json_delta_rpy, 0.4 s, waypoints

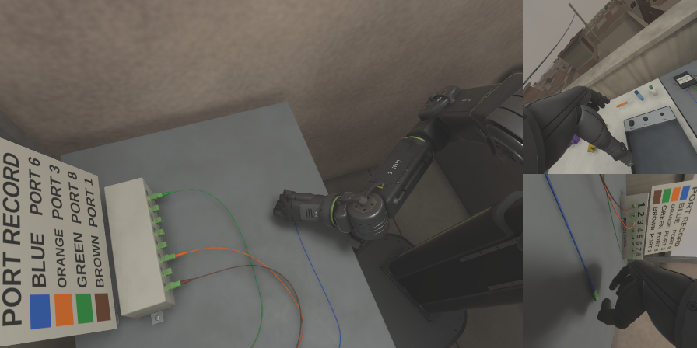R 253 -411 26, -21 -65 -73, 93 -37 5, 9, tips 14 24 91, 14 55 92, 6 36 62, -8 34 55, -18 33 50. L 508 92 475, 0 0 -100, -100 0 0, 81, tips 13 10 103, 18 -89 104, 3 -90 105, -11 -90 102, -24 -88 86. Base. Camera 495 -247 744, -30 -32 -90, -79 62 4

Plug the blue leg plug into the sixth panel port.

{"right": {"position": {"x": 0.3, "y": 1.1, "z": -26.4}, "rotation": {"roll": 0.0, "pitch": 0.1, "yaw": -1.0}, "thumb": {"thumb_x": 0.8, "thumb_y": -0.4, "thumb_z": 0.0}, "index": {"index_x": -0.4, "index_y": -0.1, "index_z": -0.1}, "middle": {"middle_x": 0.0, "middle_y": 0.0, "middle_z": 0.1}, "little": {"little_x": 0.2, "little_y": 0.0, "little_z": -0.2}}, "left": {"position": {"x": 0.1, "y": 0.1, "z": -0.1}}}
